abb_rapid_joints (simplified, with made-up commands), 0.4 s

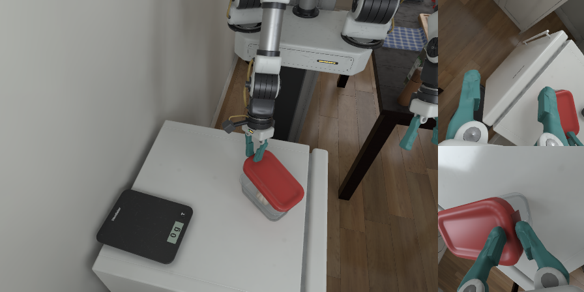R joints -24 38 -10 113 7 12 51, 483 -76 148, 31 1 -95, -61 -77 -21, 13. L joints 3 13 -11 116 5 26 13, 490 274 301, 40 9 -91, 47 -87 12, 72. Torso joints 795. Camera 1021 -50 798, -64 -14 -76, -23 97 1
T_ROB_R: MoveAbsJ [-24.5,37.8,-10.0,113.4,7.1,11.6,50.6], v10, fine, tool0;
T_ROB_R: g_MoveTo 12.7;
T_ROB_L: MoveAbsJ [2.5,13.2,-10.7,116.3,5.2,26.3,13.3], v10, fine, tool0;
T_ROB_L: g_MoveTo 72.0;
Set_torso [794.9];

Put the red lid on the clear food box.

T_ROB_R: MoveAbsJ [-22.6,39.8,-8.4,113.2,7.5,9.2,49.7], v30, fine, tool0;
T_ROB_R: g_MoveTo 0.1;
T_ROB_L: MoveAbsJ [2.5,13.3,-10.7,116.3,5.1,26.3,13.4], v10, fine, tool0;
